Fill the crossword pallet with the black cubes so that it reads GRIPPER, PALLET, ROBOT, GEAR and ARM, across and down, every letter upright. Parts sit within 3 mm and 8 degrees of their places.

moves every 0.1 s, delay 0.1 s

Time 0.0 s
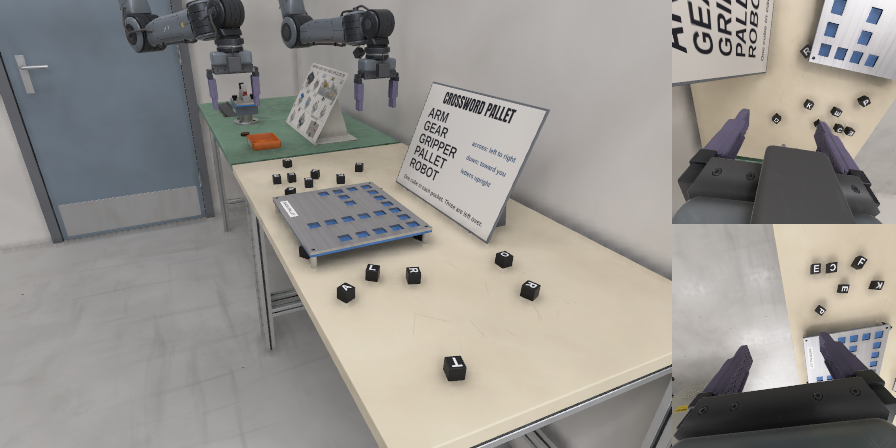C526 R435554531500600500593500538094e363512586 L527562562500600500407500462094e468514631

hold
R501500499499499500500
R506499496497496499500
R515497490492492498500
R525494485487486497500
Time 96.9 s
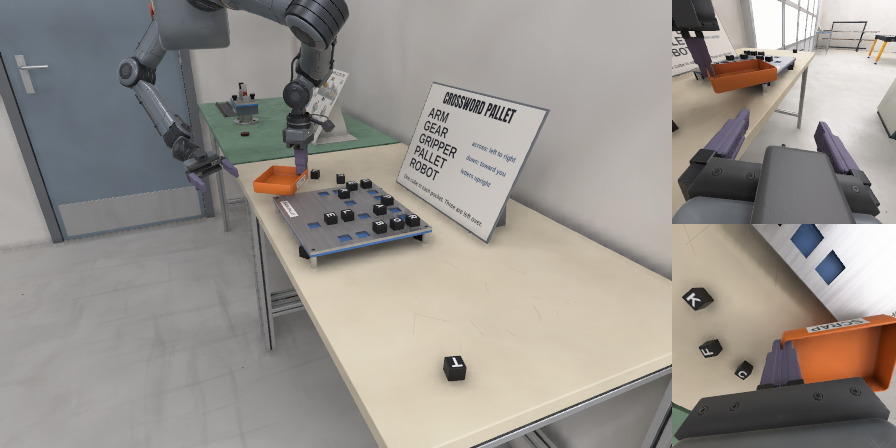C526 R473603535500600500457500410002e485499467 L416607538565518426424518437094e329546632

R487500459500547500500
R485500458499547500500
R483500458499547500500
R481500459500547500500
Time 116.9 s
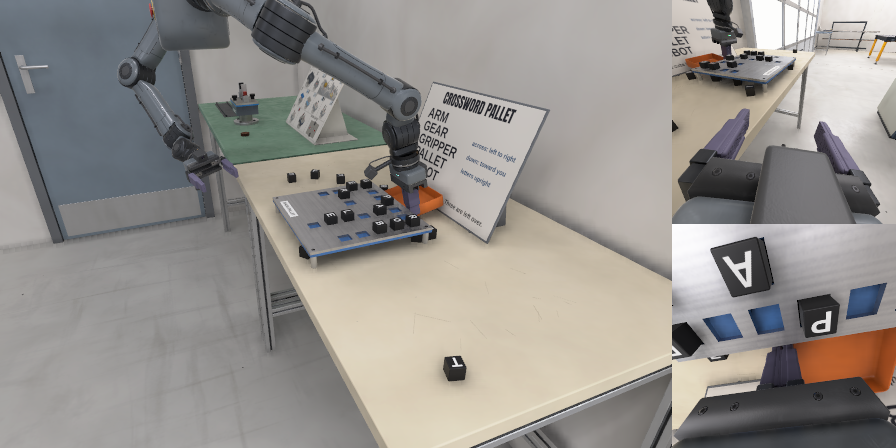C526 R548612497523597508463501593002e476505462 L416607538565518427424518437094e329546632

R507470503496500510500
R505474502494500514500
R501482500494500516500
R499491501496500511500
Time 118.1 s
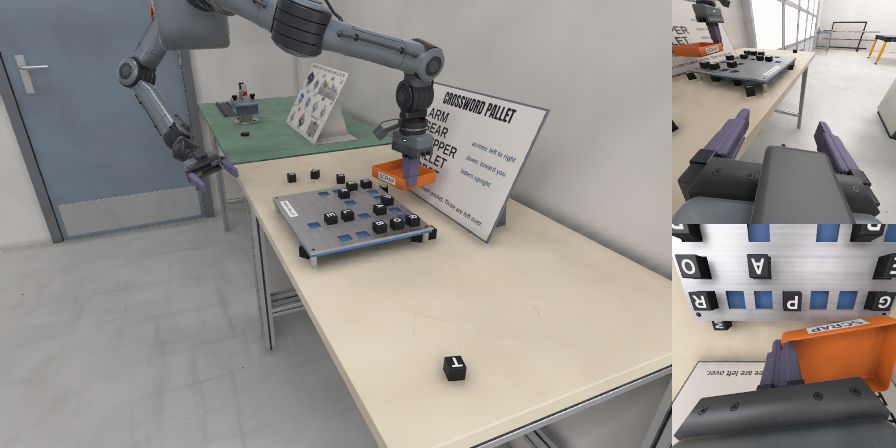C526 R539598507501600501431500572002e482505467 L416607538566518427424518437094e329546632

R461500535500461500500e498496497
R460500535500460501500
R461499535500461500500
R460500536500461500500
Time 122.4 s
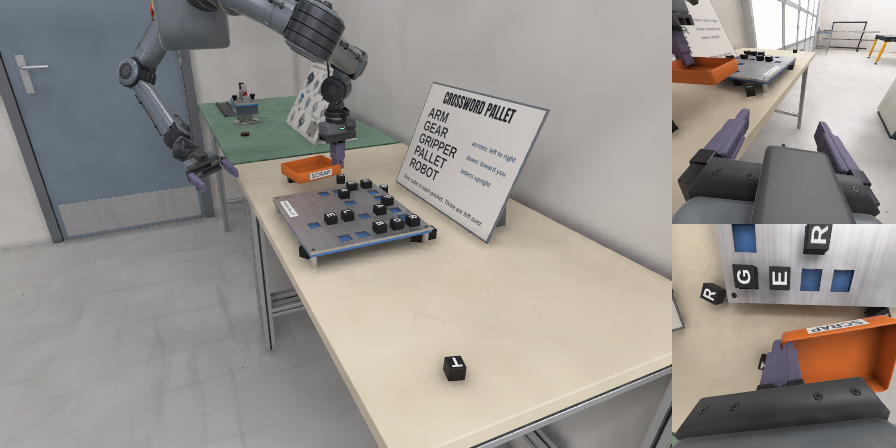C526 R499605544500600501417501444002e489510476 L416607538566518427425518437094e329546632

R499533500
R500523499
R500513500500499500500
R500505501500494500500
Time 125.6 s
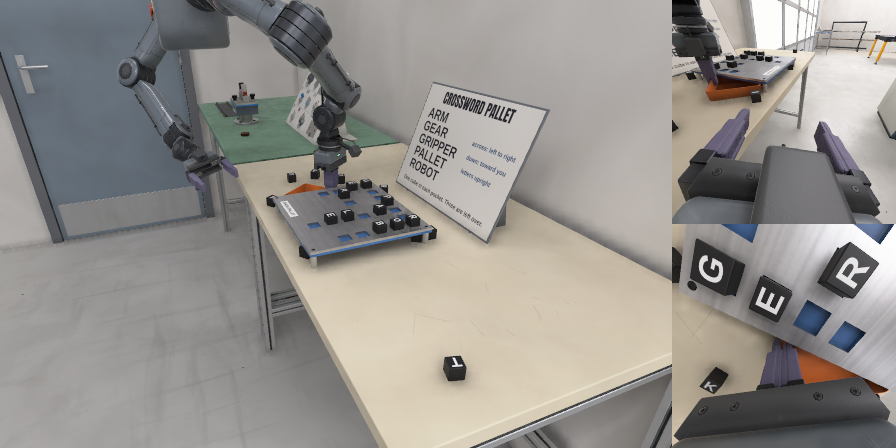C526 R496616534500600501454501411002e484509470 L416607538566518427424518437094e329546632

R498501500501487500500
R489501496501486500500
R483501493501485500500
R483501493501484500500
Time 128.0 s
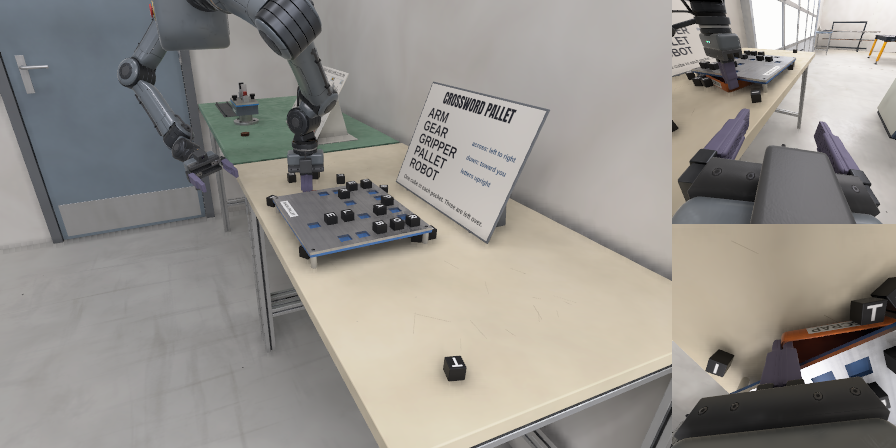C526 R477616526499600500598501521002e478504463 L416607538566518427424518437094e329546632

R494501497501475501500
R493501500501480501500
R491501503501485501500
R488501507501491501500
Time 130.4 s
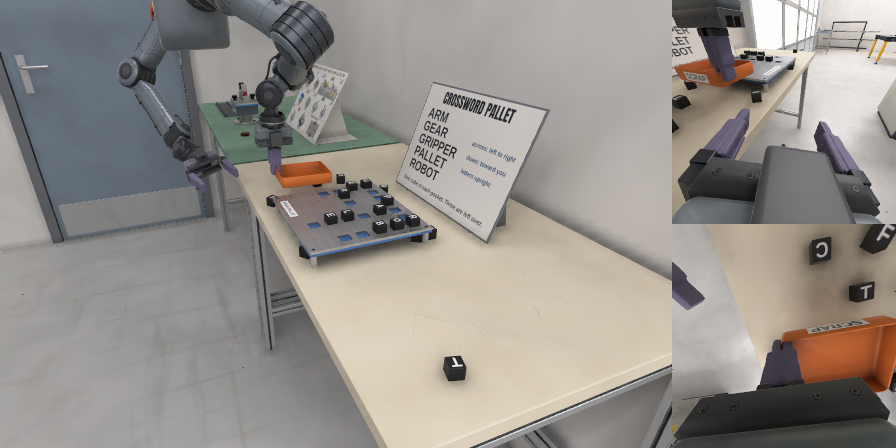C526 R455602535498600500597502524002e482508468 L416607538566518427424518437094e329546632

R499503474500540500500
R499502471500545500500
R499500470500548499500
R499499469499549499500
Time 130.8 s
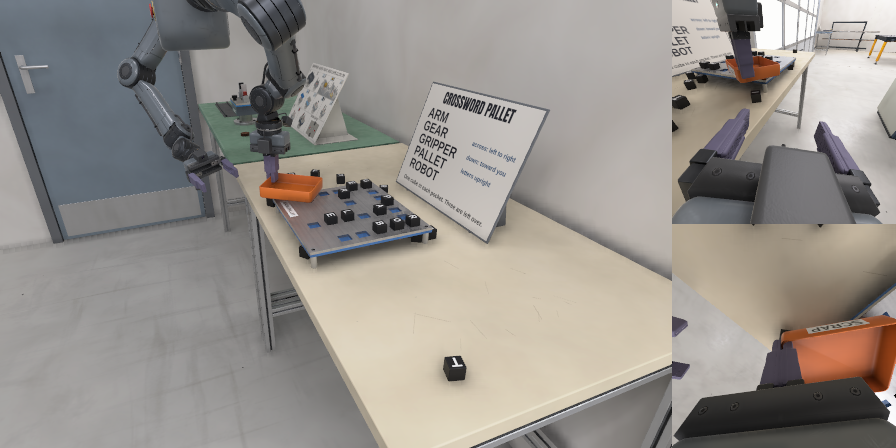C526 R455603522499600501590502457002e469496455 L416607538565518426424518437094e329546632

R499499469499549500500
R499500469500548500500
R499500469500548499500
R499500469499549499500e476474491
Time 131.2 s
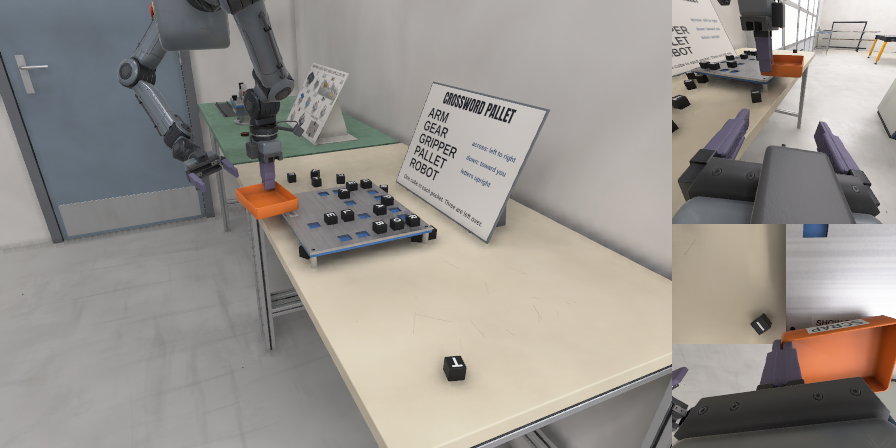C526 R454603507500600501527501404002e457482449 L416607538565518426424518437094e329546632

R499500469499548500500
R499500470500548500500
R498500469499548500500
R498499469499549500500
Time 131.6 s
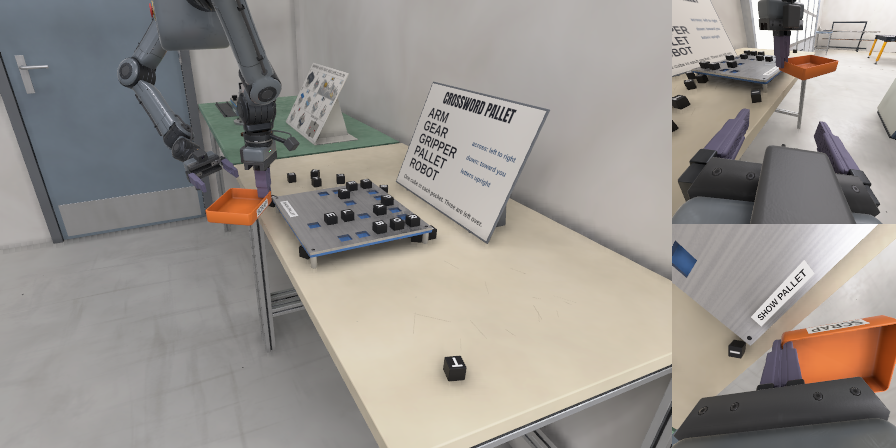C526 R453603495500600500462500408002e448472447 L416607538566518426424518437094e329546632

R499500469499549500500e482485498
R499500469499548500500e480487498
R499500469500548500500
R498500469500549500500
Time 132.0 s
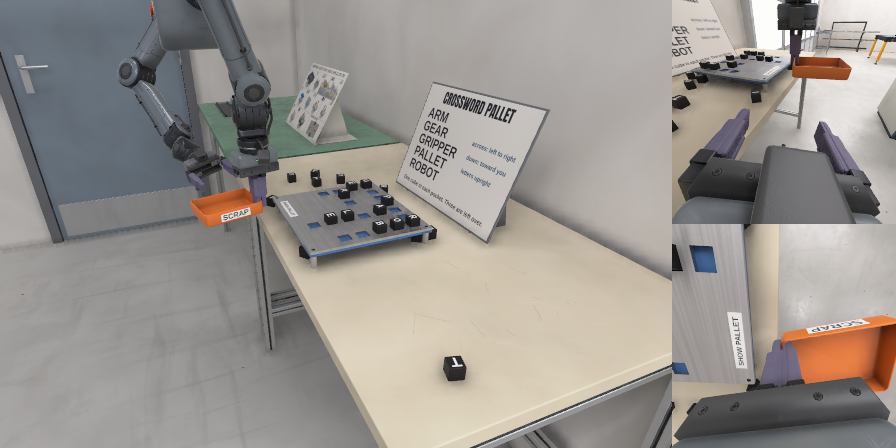C526 R453603481501600500409500459002e440466446 L416607538566518427424518437094e329546632

R498499469499549500500
R499499469499548500500e484493500
R499501469500549500500e483496499
R498508469500549500500e489503498
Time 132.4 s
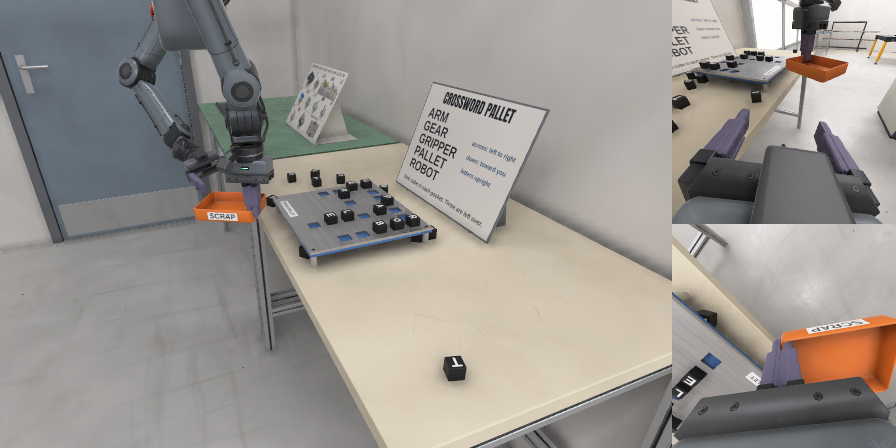C526 R452603465500600499410501543002e434462446 L416607538565518426424518437094e329546632

R498516469500548500500
R499525471500547500500
R499528472499544500500
R499522478499535500500e521515500
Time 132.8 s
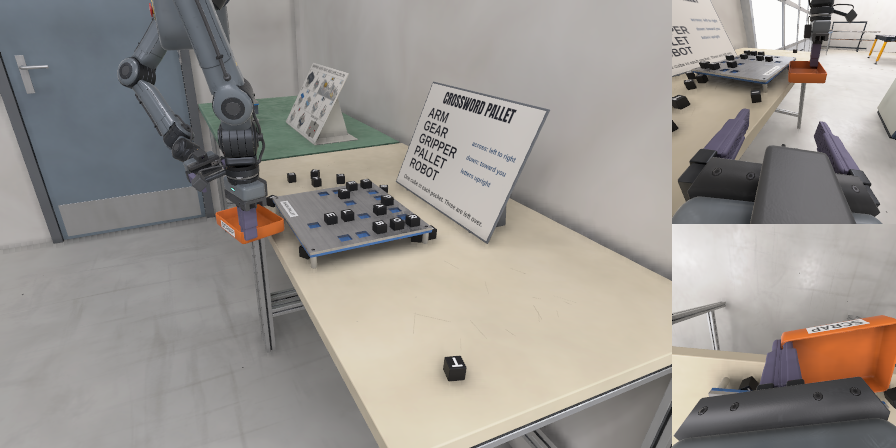C526 R451613454499600498452501588002e436470445 L416607538566518427424518437094e329546632

R500513485500526500500e522507502
R502505494500518500500
R504501501499512500500
R504501503499506500500
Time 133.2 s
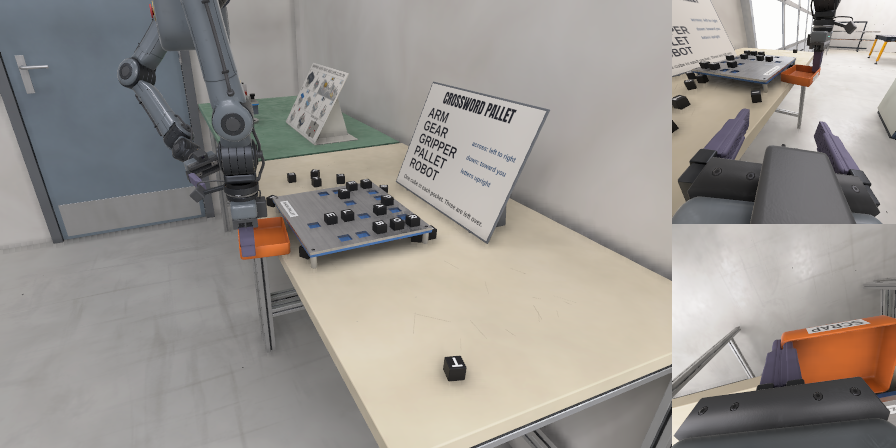C526 R452616450499600499480501598002e441472445 L416607538566518427425518437094e329546632

R502501502
hold
hold
R504500504499507501500
R508500508499514501500
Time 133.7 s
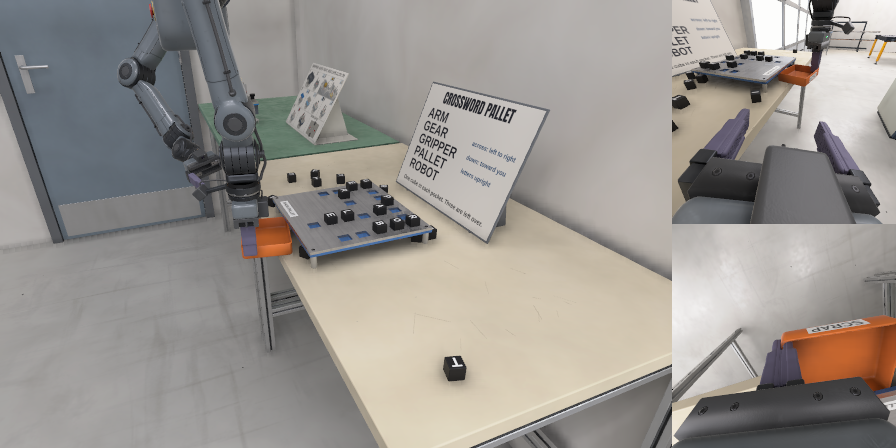C526 R452616451499600499483501599002e441472445 L416607538566518427424518437094e329546632

R511501510499516500500
R513501510499518500500
R514500510499519500500
R513500510499519501500
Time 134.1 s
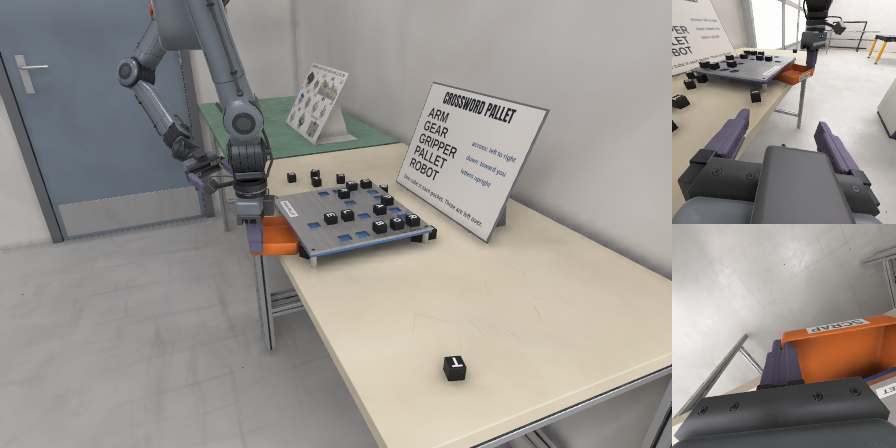C526 R456616455499600499506501600002e442473445 L416607538566518427425518437094e329546632

R514500511499519501500
R513500511500519501500
R513500511500519501500
R513500511499518501500
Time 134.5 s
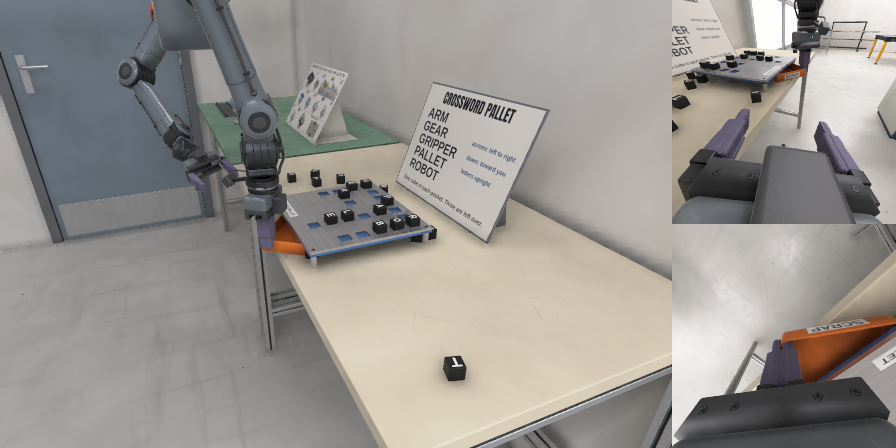C526 R462616460499600499533501594002e443475445 L416607538566518427425518437094e329546632

R512501510499517501500
R512501508499516501500
R510501504500512501500
R508501499500507501500
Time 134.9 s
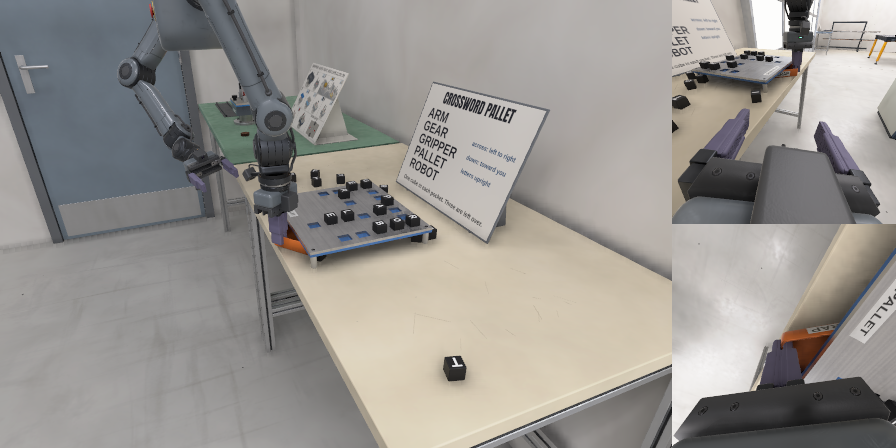C526 R467616464499600499555501583002e445477446 L416607538566518427425518437094e329546632

R508501490499501501500
R509501482499495501500
R509501477500491501500
R510501475500488501500
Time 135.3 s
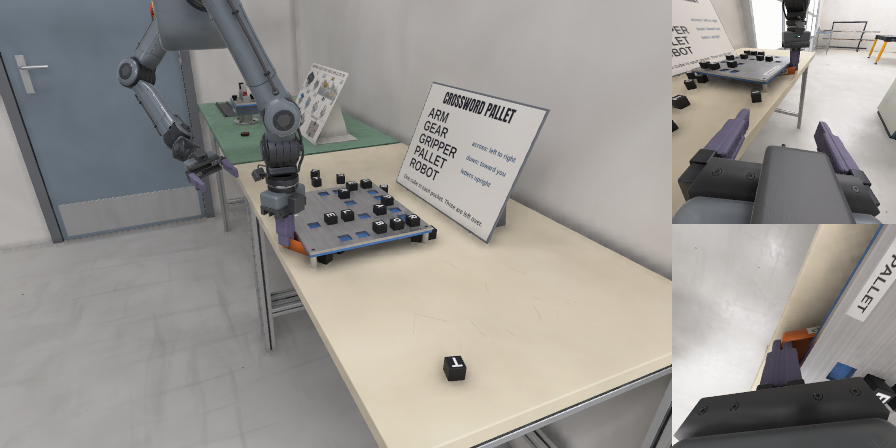C526 R471616459499600499554501584002e446477446 L416607538566518427424518437094e329546632

R509501477499482501500e501502500
R508501480499477501500
R506501483499476501500
R504501487499478501500
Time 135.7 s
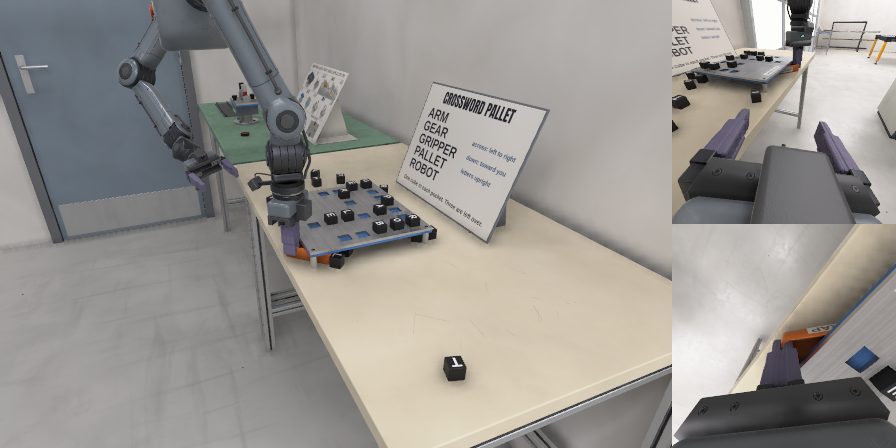C526 R475616449499600499528501596002e446477446 L416607538566518427424518437094e329546632

R498501492499484501500
R491501496499491501500
R481500500
R475500502499501501500
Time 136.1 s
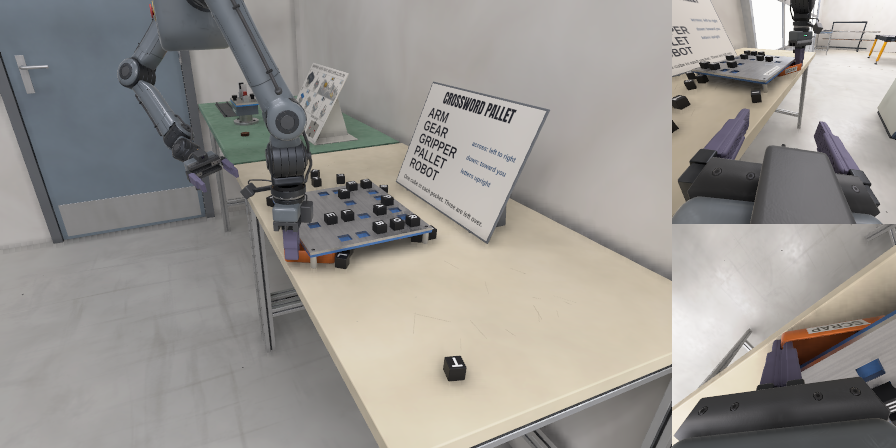C526 R473616446499600499508501600002e446476446 L416607538566518427425518437094e329546632

R475500502499502501500
R477500501499502501500
R483500495499502501500
R488500488499502501500e494497499
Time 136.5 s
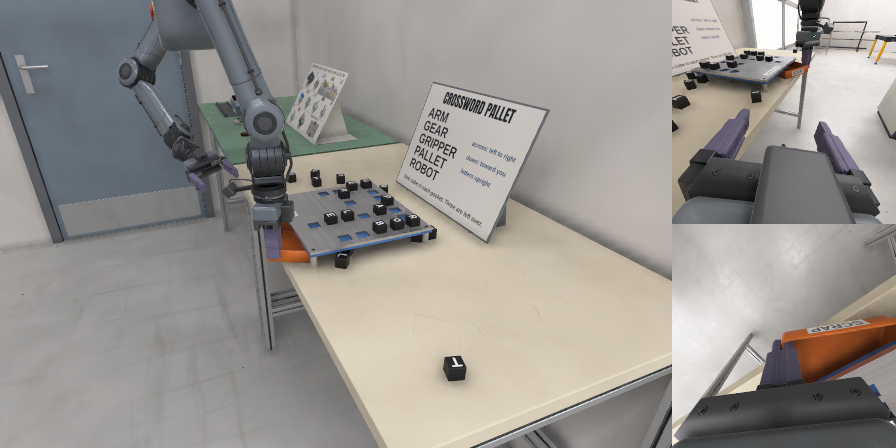C526 R463616447499600499511501599002e443474445 L416607538566518427424518437094e329546632

R492500483499502501500e495500499
R492500481499503501500
R486500484499503501500
R478500488499504501500
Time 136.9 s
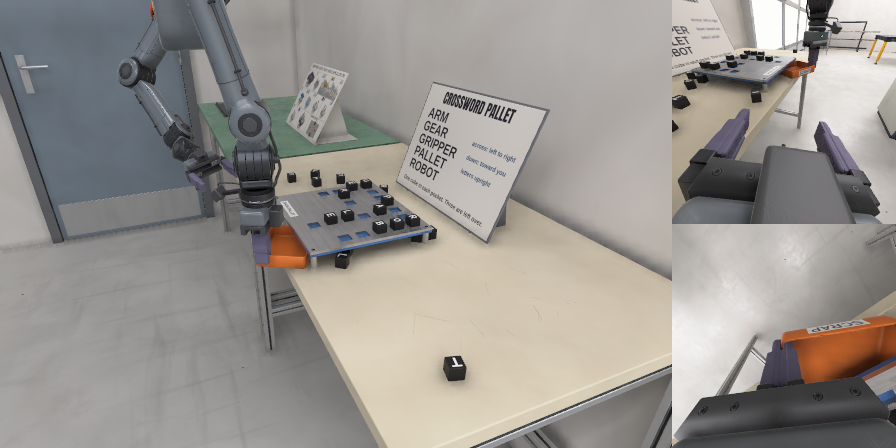C526 R459616441499600499514501599002e441473445 L416607538566518427424518437094e329546632

R472500489499505501500e499496500
R470500489499504501500e509495502
R471500490499504500500e514496503
R472500491499504500500e511501502
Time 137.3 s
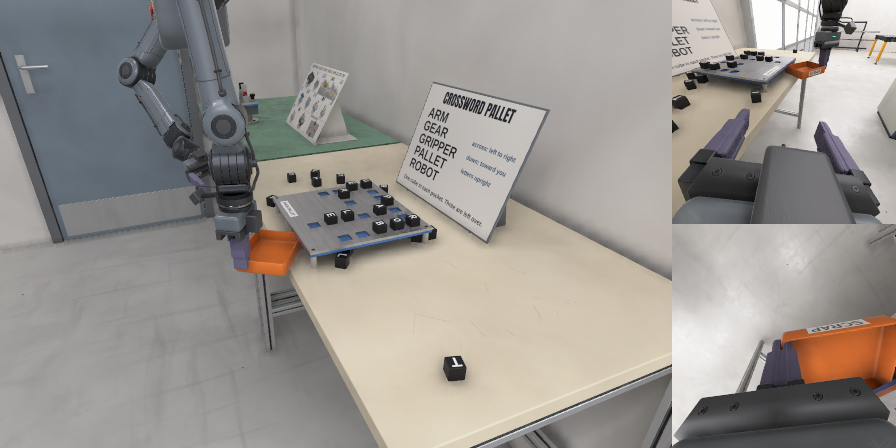C526 R446616435499600499522501598002e443471446 L416607538566517427425518437094e329546632

R476500492499504501500e512502502
R482501494500503501500e511503502
R491500497e507504501
R498497499e503498501
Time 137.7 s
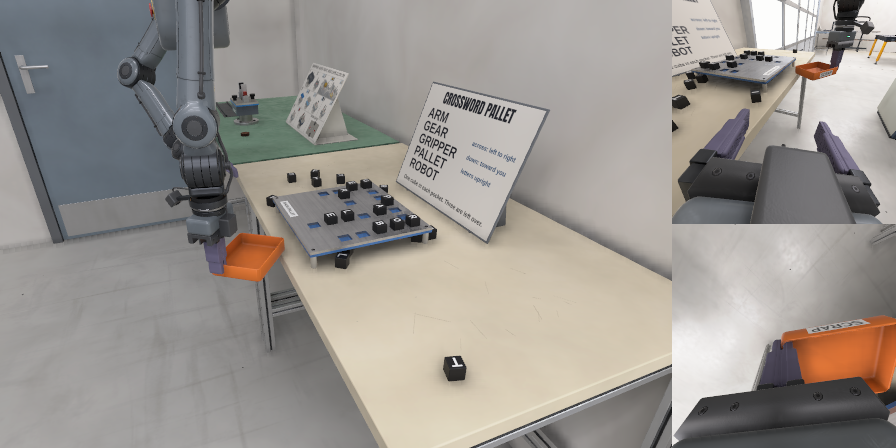C526 R438616433499600499526501597002e447472446 L416607538566518427425518437094e329546632

R501488500e501488502
R501477501e492478502
R500467500
R500465500
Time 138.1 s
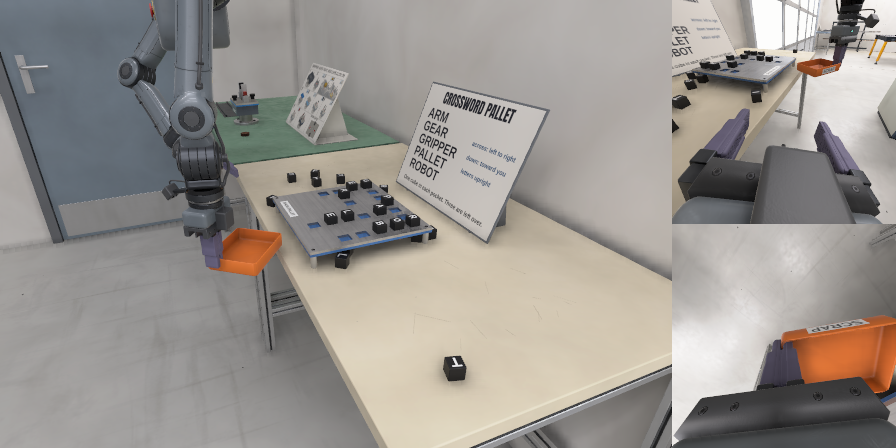C526 R438609433498600499526502597002e444462447 L416607538566518427425518437094e329546632

R500477500
R501493500
R500500501
hold
